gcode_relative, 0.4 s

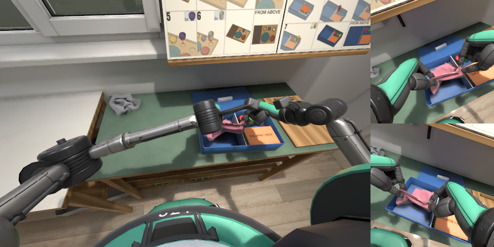R 373 -281 163, 0 39 -92, 100 -7 -3, 0, tips 14 43 122, 19 54 124, 6 45 63, -10 43 56, -22 42 51. L 380 -183 161, -6 -38 -92, -100 7 4, 0, tips 16 -42 126, 18 -55 127, 6 -45 63, -11 -43 55, -22 -42 50. Base. Head -8 49. Camera 112 -11 567, 58 -9 -81, -14 -99 1

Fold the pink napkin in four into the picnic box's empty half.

T1 G91 G1 X44.1 Y-2.0 Z53.4 A-0.2 B-4.8 C0.1 S0.0
T2 G91 G1 X44.5 Y0.4 Z53.1 A-0.2 B-4.6 C-0.1 S0.0
